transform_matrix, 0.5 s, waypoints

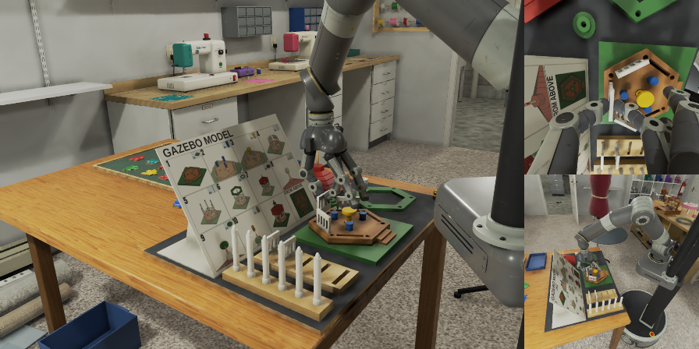R 484 320 107, -3 -4 -100, -62 -78 5, 2, tips 0 -14 176, 30 95 176, 0 11 178, -30 100 174. Base. Camera -574 468 527, 94 1 -33, -1 -100 -4
matrix: 0.780 -0.625 -0.034 0.484 -0.626 -0.779 -0.039 0.320 -0.002 0.051 -0.999 0.107; gripper: 0.002; thumb: 0.000 -0.014 0.176; index: 0.030 0.095 0.176; middle: 0.000 0.011 0.178; ring: -0.030 0.100 0.174
base: 0.000 0.000 0.000

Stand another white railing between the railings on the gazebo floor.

matrix: 0.780 -0.625 -0.031 0.484 -0.626 -0.778 -0.047 0.319 0.005 0.056 -0.998 0.086; gripper: 0.000; thumb: 0.000 -0.007 0.173; index: 0.030 0.094 0.176; middle: 0.000 -0.002 0.173
